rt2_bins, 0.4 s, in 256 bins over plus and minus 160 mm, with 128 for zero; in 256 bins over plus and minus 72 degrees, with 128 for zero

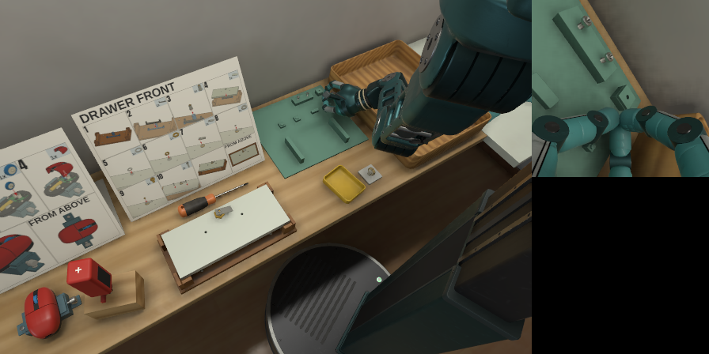R 379 -408 35, 75 -38 -54, -16 -90 41, 2, tips 0 -10 152, 7 4 151, -8 5 151. Base. Camera 103 384 831, 28 -45 -85, -82 -57 3

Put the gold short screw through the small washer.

0 123 132 131 128 128 128 255 128 128 128 128 128 128 128 128 128 128 128 128
